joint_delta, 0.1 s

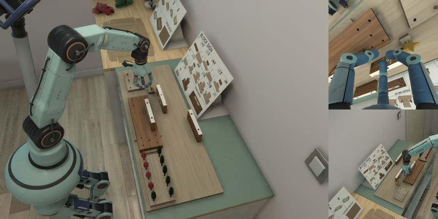R joints -31 16 97 -7 57 6, 419 241 140, 4 0 -100, 88 46 4, 15, tips 0 -19 146, 12 7 145, -12 7 145. Torso joints 227. Base. Camera 257 -720 1033, 18 64 -74, 97 -25 2

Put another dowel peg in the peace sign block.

R454551440501523428506t500499501i504503502m496503502
